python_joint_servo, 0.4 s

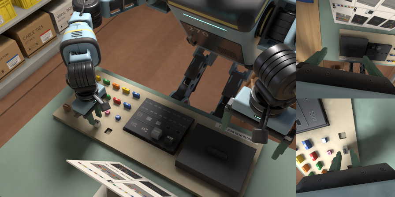R joints 126 21 -93 70 93 -88 -48, 629 -135 65, 0 0 -100, 99 12 0, 27. L joints 154 47 -97 80 108 -108 35, 555 332 285, 0 0 -100, 0 -100 0, 110. Torso joints 295. Camera 941 368 819, -49 -42 -76, -61 79 -3
right.servo_j([2.203, 0.373, -1.625, 1.220, 1.616, -1.543, -0.845])
right.gripper.move(0.027)
left.servo_j([2.686, 0.818, -1.694, 1.397, 1.885, -1.882, 0.607])
left.gripper.move(0.110)
torso.move(0.295)

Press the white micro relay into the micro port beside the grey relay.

right.servo_j([2.196, 0.372, -1.627, 1.220, 1.610, -1.537, -0.845])
